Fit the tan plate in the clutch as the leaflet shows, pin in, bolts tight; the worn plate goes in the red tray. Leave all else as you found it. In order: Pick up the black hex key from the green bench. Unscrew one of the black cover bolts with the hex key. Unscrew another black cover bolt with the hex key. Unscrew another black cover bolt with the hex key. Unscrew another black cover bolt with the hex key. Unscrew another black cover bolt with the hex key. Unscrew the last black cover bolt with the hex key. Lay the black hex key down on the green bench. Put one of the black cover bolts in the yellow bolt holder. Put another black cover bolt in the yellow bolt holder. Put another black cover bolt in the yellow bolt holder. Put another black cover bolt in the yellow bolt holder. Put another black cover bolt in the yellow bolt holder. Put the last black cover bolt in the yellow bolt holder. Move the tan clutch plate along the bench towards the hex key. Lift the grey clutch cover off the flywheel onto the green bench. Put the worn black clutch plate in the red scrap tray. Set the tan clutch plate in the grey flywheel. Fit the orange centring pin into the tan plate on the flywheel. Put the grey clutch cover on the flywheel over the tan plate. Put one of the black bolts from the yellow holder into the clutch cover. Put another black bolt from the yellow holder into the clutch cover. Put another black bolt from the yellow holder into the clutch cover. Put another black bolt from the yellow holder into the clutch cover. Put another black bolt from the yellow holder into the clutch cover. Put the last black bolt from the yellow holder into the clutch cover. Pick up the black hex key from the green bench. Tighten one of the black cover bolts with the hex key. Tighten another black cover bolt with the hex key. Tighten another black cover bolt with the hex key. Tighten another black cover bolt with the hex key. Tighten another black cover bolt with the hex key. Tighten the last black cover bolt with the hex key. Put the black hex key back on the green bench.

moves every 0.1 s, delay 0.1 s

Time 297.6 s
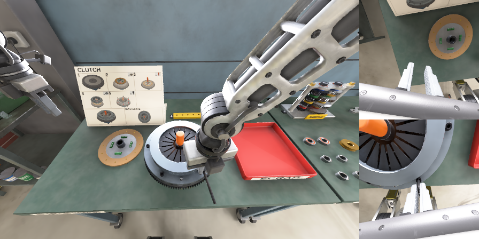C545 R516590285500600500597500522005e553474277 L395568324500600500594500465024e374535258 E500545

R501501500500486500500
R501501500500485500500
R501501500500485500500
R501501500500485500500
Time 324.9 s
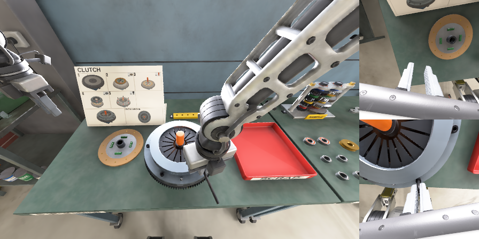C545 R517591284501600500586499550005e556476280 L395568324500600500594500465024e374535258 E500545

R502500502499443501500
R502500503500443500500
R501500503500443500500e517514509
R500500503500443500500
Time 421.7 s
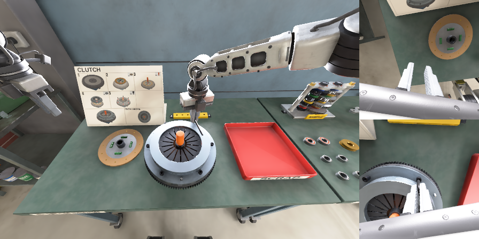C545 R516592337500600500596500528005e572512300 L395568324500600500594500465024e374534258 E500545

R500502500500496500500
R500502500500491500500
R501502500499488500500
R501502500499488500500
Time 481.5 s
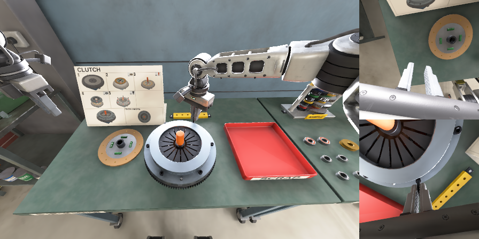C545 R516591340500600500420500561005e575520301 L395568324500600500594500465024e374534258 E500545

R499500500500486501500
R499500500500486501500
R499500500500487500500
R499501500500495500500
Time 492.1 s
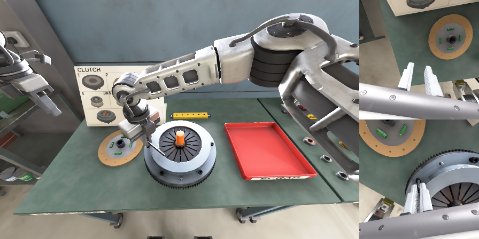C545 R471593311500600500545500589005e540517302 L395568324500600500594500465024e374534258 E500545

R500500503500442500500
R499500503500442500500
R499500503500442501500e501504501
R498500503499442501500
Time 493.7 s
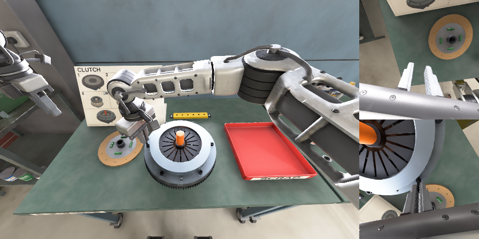C545 R468591312500600500450500413005e539526303 L395568324500600500594500465024e374534258 E500545

R502498502500548500500e501491499
R503500502500557500500
R503500501500555500500
R502500501500542500500
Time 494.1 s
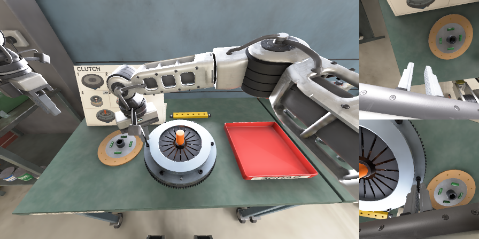C545 R469589313500600500407500463005e539523302 L395567323500600500594500465024e375534258 E500545

R502500500500528500500
R501500500500521500500
R501500500500519500500
R501500500500519500500
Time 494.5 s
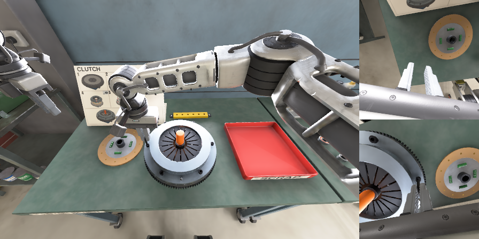C545 R470590313500600500400500509005e540521302 L395567324500600500594500465024e374534258 E500545

R501500500500522500500
R502500500500535500500
R503500499500550500500
R503501498500557500500
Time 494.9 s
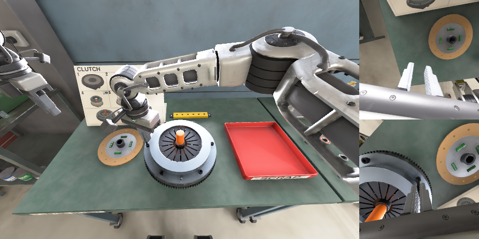C545 R471590313500600500413500549005e540521302 L395567324500600500594500465024e374534258 E500545

R502501498500558500500
R501500497500558500500
R501500497500558500500
R500500497500559500500
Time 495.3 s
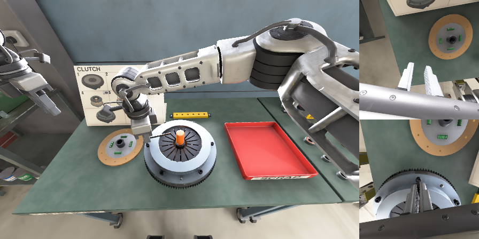C545 R471590312500600500482500598005e541518302 L395567324500600500594500465024e374534258 E500545

R499500497500559500500
R499501497500558499500e495489497
R499501497500558499500
R498500498500559500500
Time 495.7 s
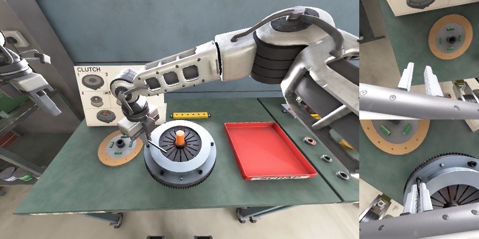C545 R471591310500600500573500568005e539514301 L395568324500600500594500465024e374534258 E500545

R497500498500556500500
R498500499500542500500
R499500500500527500500
R499500500500521500500
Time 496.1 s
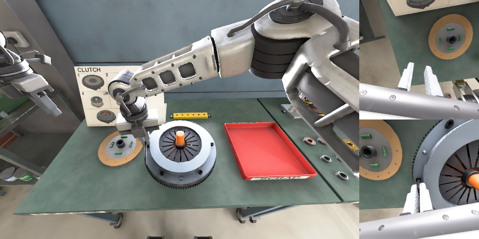C545 R470591310500600500599500511005e537511300 L395568324500600500594500465024e374535258 E500545

R499500500500520500500
R499500500500519500500
R499500500500521500500
R498500500500535500500
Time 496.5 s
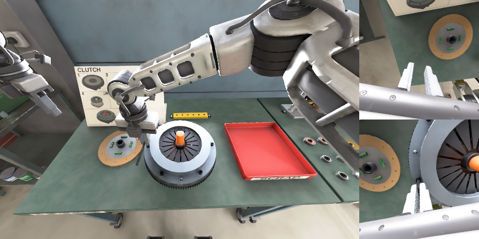C545 R470591310500600500598500480005e536510299 L395568324500600500594500465024e374535258 E500545

R497500501500550500500e492488493
R498500502500557500500
R498500502500554500500
R499500502500534500500
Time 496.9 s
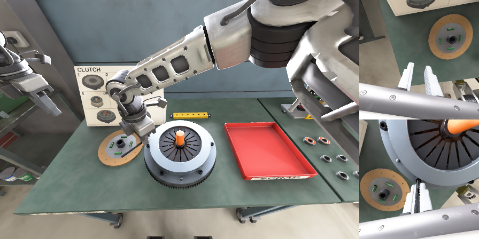C545 R469591310500600500555500416005e532505296 L395568324500600500594500465024e374534258 E500545

R499500501500512500500
R500500500
hold
hold
R500501500500498500500
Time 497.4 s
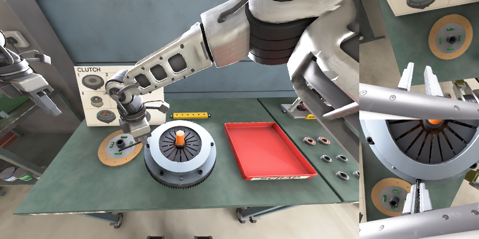C545 R469591311500600500545500411005e532505296 L395568324500600500594500465024e374534258 E500545

R500503500500496499500
R500504499499495500500
R500503499499491500500
R501501499500472500500
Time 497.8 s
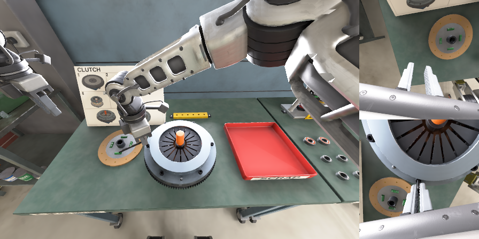C545 R469592310500600500551500414005e532506296 L395568324500600500594500465024e374534258 E500545

R502501498500453500500
R503501498500444500500
R503501499500442500500
R503500499500442500500
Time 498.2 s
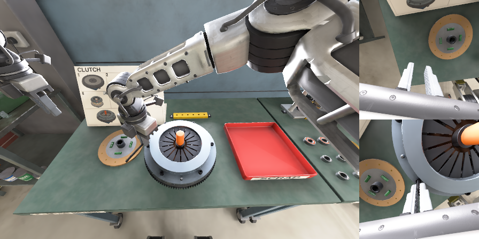C545 R469592310500600500590500457005e534509298 L395568324500600500594500465024e374534258 E500545

R503500500499442500500
R503500501499442500500
R503500501500442500500
R502500502500442501500
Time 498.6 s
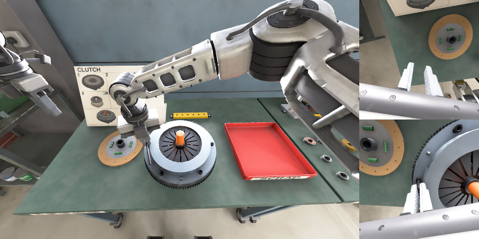C545 R471592310500600500591500542005e538513300 L395568324500600500594500465024e374534258 E500545

R502500502500442500500
R501500503500442500500
R500500503500442500500e502507502
R500500503500442500500
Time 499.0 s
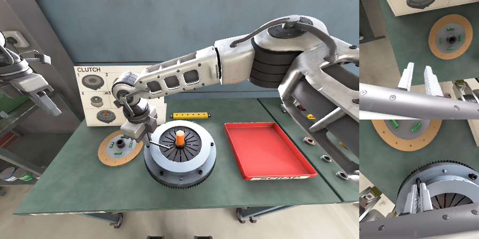C545 R472592311500600500515500599005e540518302 L395568324500600500594500465024e374534258 E500545

R499500503500442500500
R498500503499442500500
R498500502499442500500
R497500501500442501500
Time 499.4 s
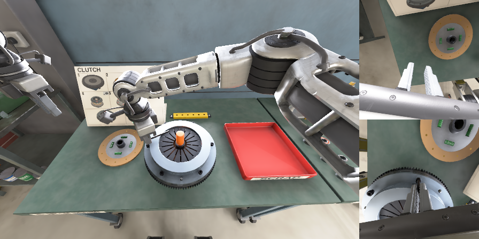C545 R471592312500600500434501575005e541522302 L395568324500600500594500465024e374534258 E500545

R497500501500442501500
R496500500500442500500e497502499
R496500500500442500500
R496500499500442500500
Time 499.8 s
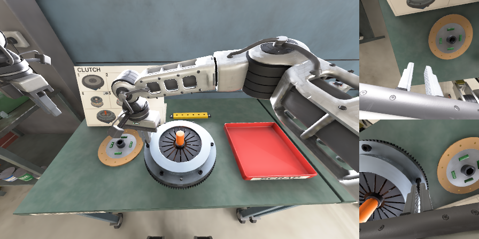C545 R470592313500600500400500497005e539523302 L395567323500600500594500465024e374534258 E500545

R497500498500442501500
R497500498499442501500
R498499498499446500500
R498497498500467500500
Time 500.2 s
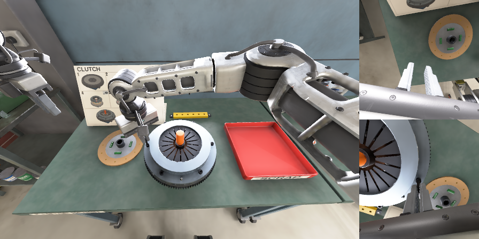C545 R469592312500600499438500422005e539525302 L395567324500600500594500465024e374534258 E500545

R499495499
R500494500500501501500
R501495501500512500500
R501498502500533500500
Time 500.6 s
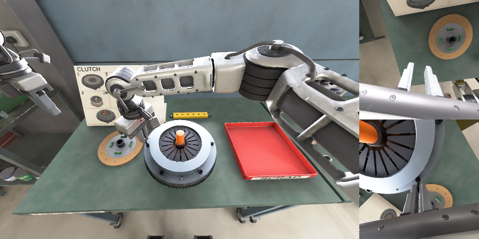C545 R469590312500600500451500413005e539524303 L395567324500600500594500465024e374534258 E500545

R502500502500551500500
R503500502500558500500e501493500
R503500501500558500500
R503500500500558500500
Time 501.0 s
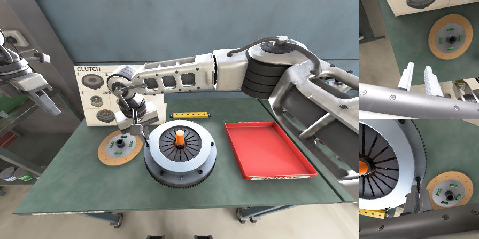C545 R469590313500600500405500470005e540523302 L395568324500600500594500465024e374534258 E500545

R504501500500559500500
R504500500500559500500
R503500499500558500500
R502500498500558500500e500492499
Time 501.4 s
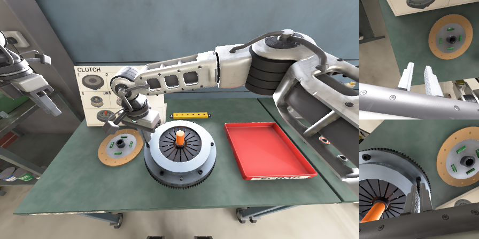C545 R471590313500600500416500555005e541520302 L395568324500600500594500465024e374534258 E500545

R502501497500559500500
R501500497500559500500
R501500497500558500500e498489497
R500500497500558500500
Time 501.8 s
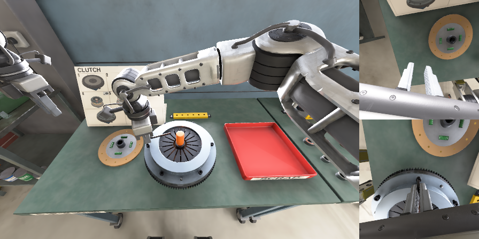C545 R472590312500600500478500598005e541518302 L395568324500600500594500465024e374535258 E500545

R499500497500558500500
R498500497500559500500
R498501497500559500500
R498501498500558500500
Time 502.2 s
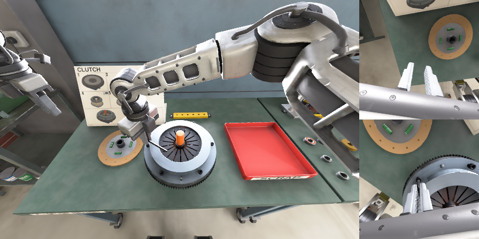C545 R471590310500600500570500571005e539512300 L395568324500600500594500465024e374534258 E500545

R498500499500558500500
R497500500500559500500
R497500500500559500500
R497500500500558500500
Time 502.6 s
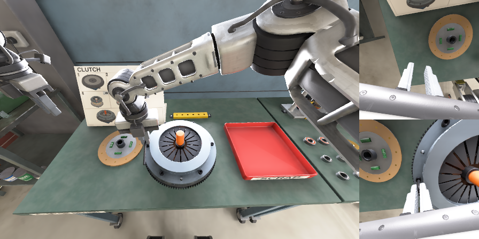C545 R470590310500600500600500491005e536509298 L395568324500600500594500465024e374534258 E500545

R497500501500558500500e489488493
R497500502500558500500
R498500502500550500500
R499500501499527500500
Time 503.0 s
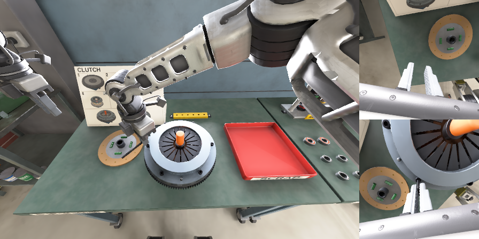C545 R469591310500600501558500418005e532504295 L395568324500600500594500465024e374535258 E500545

R500500501
hold
R500500500500500500500
hold
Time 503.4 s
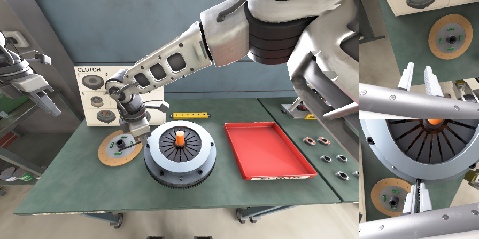C545 R469591310500600500545500411005e531504295 L395568324500600500594500465024e374534258 E500545

hold
R500500500500499500500
R500502500500497500500
R500503500501496500500
R500503500501495500500
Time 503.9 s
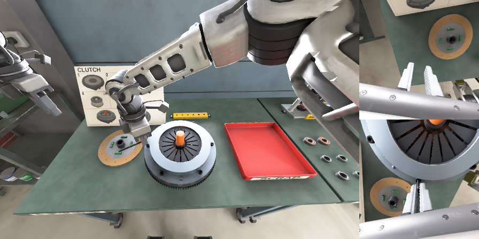C545 R469591310500600500548500412005e531505295 L395568324500600500594500465024e374534258 E500545

R501502499500486500500
R502501498500466500500
R502501498500449500500
R503501498499443500500
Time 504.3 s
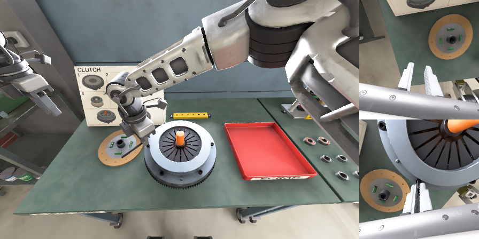C545 R469592310500600501583500444005e533507297 L395568324500600500594500465024e374534258 E500545

R503501499499443500500
R503501500500442500500
R503500500500442500500
R503500501500442500500
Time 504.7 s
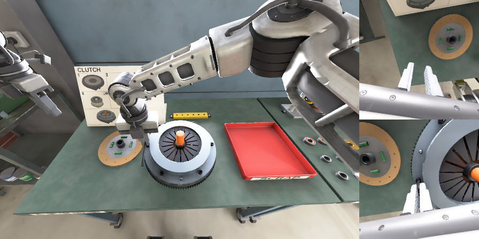C545 R470592310500600501599500517005e536511299 L395568324500600500594500465024e374534258 E500545

R503500502500442500500
R502500502499442500500
R501500502500442500500e504506502
R501500503500442500500
